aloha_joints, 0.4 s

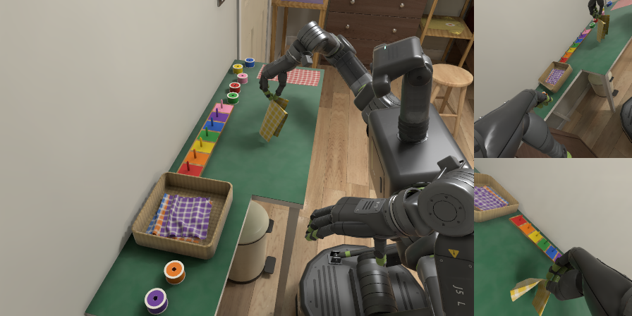R joints 128 72 -71 127 90 -97 54, 423 -284 997, 0 0 -100, 100 -1 0, 0, tips 17 38 124, 21 53 124, 5 51 122, -12 63 122, -28 65 109. L joints 126 84 -43 118 123 -110 20, 286 335 1083, 0 0 -100, -86 52 0, 96, tips 15 12 123, 21 -106 124, 4 -106 125, -13 -107 122, -28 -104 102. Torso joints 132. Base. Camera 446 702 1598, 7 -74 -67, -100 -9 -1
[2.208, 1.463, -0.752, 2.066, 2.149, -1.916, 0.355, 1.00, 0.015, 0.012, 0.123, 0.021, -0.106, 0.124, 0.004, -0.106, 0.125, -0.013, -0.107, 0.122, -0.028, -0.104, 0.102, 2.228, 1.262, -1.247, 2.217, 1.564, -1.694, 0.945, 0.00, 0.017, 0.038, 0.124, 0.021, 0.053, 0.124, 0.005, 0.051, 0.122, -0.012, 0.063, 0.122, -0.028, 0.065, 0.109, 0.132, 0.000, 0.000, 0.000]

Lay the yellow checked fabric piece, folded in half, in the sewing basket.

[2.208, 1.463, -0.752, 2.066, 2.149, -1.915, 0.355, 1.00, 0.015, 0.012, 0.123, 0.021, -0.106, 0.124, 0.004, -0.106, 0.125, -0.013, -0.107, 0.122, -0.028, -0.104, 0.102, 2.211, 0.985, -1.255, 2.208, 1.526, -1.717, 1.173, 0.00, 0.018, 0.043, 0.123, 0.021, 0.049, 0.123, 0.005, 0.050, 0.122, -0.012, 0.063, 0.122, -0.027, 0.064, 0.109, 0.132, 0.000, 0.000, 0.000]
